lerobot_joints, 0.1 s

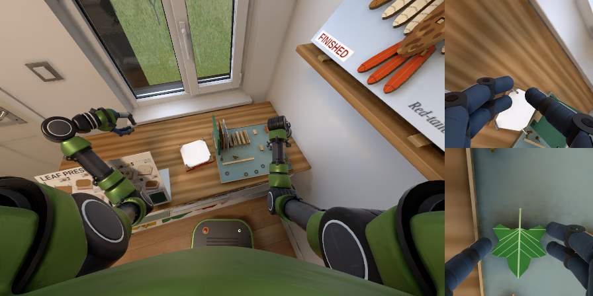R joints 4 16 90 -36 -88 -118, 585 -318 836, 0 1 -100, -34 94 1, 58, tips 0 -38 145, 12 37 147, -12 37 146. L joints 44 19 119 68 -97 132, 532 419 1075, 46 -23 -86, 66 -56 50, 12, tips 0 15 145, 12 -14 146, -12 -14 146. Torso joints 607. Base. Head 1 59. Camera 102 2 1598, 52 0 -85, 1 -100 0
{"right_j1.pos": 3.9, "right_j2.pos": 16.2, "right_j3.pos": 90.3, "right_j4.pos": -35.6, "right_j5.pos": -88.3, "right_j6.pos": -118.4, "right_grip.pos": 46, "right_thumb_x.pos": 0.0, "right_thumb_y.pos": -37.9, "right_thumb_z.pos": 145.3, "right_index_x.pos": 11.5, "right_index_y.pos": 36.7, "right_index_z.pos": 146.7, "right_middle_x.pos": -11.5, "right_middle_y.pos": 36.9, "right_middle_z.pos": 146.4, "left_j1.pos": 43.7, "left_j2.pos": 18.9, "left_j3.pos": 118.6, "left_j4.pos": 68.3, "left_j5.pos": -96.8, "left_j6.pos": 131.7, "left_grip.pos": 10, "left_thumb_x.pos": 0.0, "left_thumb_y.pos": 15.3, "left_thumb_z.pos": 145.4, "left_index_x.pos": 11.5, "left_index_y.pos": -14.1, "left_index_z.pos": 146.3, "left_middle_x.pos": -11.5, "left_middle_y.pos": -14.0, "left_middle_z.pos": 146.5, "t1.pos": 607.0, "forward.pos": 0.0, "left.pos": 0.0, "turn_left.pos": 0.0, "pan.pos": 0.5, "tilt.pos": 58.6}

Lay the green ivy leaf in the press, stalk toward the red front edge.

{"right_j1.pos": 2.6, "right_j2.pos": 16.3, "right_j3.pos": 95.6, "right_j4.pos": -35.3, "right_j5.pos": -92.2, "right_j6.pos": -120.6, "right_grip.pos": 44, "right_thumb_x.pos": 0.0, "right_thumb_y.pos": -37.5, "right_thumb_z.pos": 145.3, "right_index_x.pos": 11.5, "right_index_y.pos": 36.2, "right_index_z.pos": 146.6, "right_middle_x.pos": -11.5, "right_middle_y.pos": 36.2, "right_middle_z.pos": 146.4, "left_j1.pos": 43.7, "left_j2.pos": 18.9, "left_j3.pos": 118.6, "left_j4.pos": 68.3, "left_j5.pos": -96.9, "left_j6.pos": 131.7, "left_grip.pos": 10, "left_thumb_x.pos": 0.0, "left_thumb_y.pos": 14.7, "left_thumb_z.pos": 145.3, "left_index_x.pos": 11.5, "left_index_y.pos": -14.2, "left_index_z.pos": 146.2, "left_middle_x.pos": -11.5, "left_middle_y.pos": -14.4, "left_middle_z.pos": 146.5, "t1.pos": 607.0, "forward.pos": 0.0, "left.pos": 0.0, "turn_left.pos": 0.0, "pan.pos": 0.6, "tilt.pos": 58.6}
